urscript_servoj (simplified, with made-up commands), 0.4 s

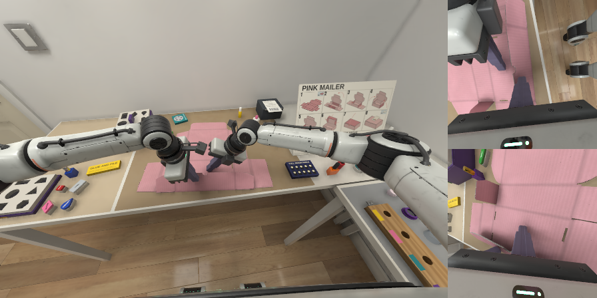R joints 72 24 -91 86 82 -50 60, 516 34 817, 15 51 -85, 4 -86 -51, 0. L joints 76 37 -87 110 72 -76 -17, 447 85 853, 15 -17 -97, -99 0 -16, 0. Torso joints 351. Base. Head -3 47. Camera 146 -5 1321, 68 -4 -73, -5 -100 0
right: servoj([1.2628, 0.4219, -1.5832, 1.4962, 1.4269, -0.8719, 1.0453])
right: rq_move(255)
left: servoj([1.3314, 0.6422, -1.5227, 1.9180, 1.2616, -1.3342, -0.2957])
left: rq_move(255)
set_torso([0.351])
set_base([0.000, 0.000, 0.0000])
set_head([-0.0540, 0.8189])

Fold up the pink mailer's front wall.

right: servoj([1.2434, 0.4040, -1.6052, 1.4629, 1.4157, -0.8755, 1.0390])
left: servoj([1.3813, 0.7197, -1.4340, 1.9899, 1.3862, -1.4729, 0.0459])
set_torso([0.350])
set_head([-0.0520, 0.8199])
